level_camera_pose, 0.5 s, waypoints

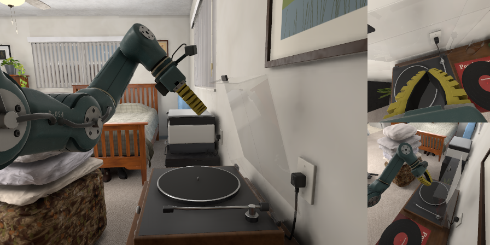R 46 73 599, 66 75 3, 4 1 -100, 0. Camera 415, 0 17 99, 100 2 0
R512518400566575503504501400000

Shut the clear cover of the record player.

R527493402570572503504500400000
